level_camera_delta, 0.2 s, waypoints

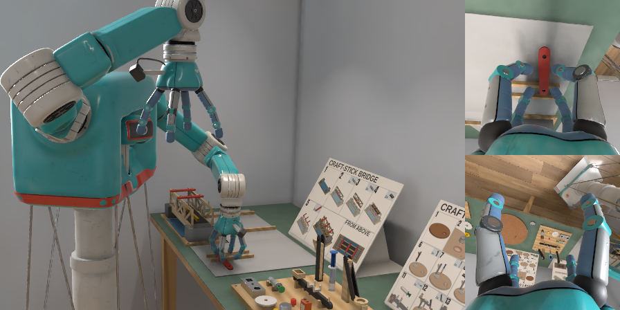R -94 153 1067, 0 100 0, 13 0 99, 126, tips 0 -73 123, 72 0 123, 0 72 123, -72 0 123. L -4 597 1641, -5 99 13, -35 10 -93, 42, tips 0 28 123, 28 0 123, 0 -28 123, -28 0 123. Base. Camera 633, 0 18 98, 100 -2 0

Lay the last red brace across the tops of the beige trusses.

R500500500 L495514504500500500501t500500500i500500500m500500500r500500501 B500500500
